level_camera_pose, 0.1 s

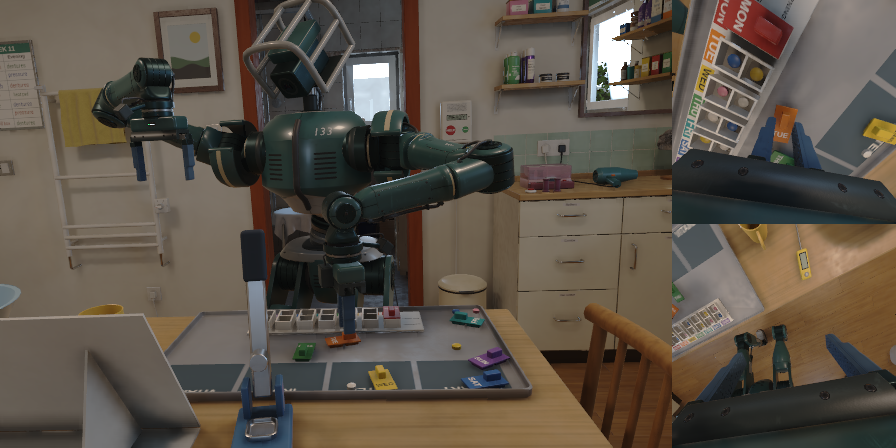R -370 79 1042, 0 100 0, -96 0 29, 110. L 2 348 833, 0 100 0, 22 0 -98, 24. Base. Camera 1191, -1 19 98, 100 5 0
R407520510500600500404500529110 L501587458500600500522500402024 B500500500

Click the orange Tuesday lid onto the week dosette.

L501591458500600500522500402024
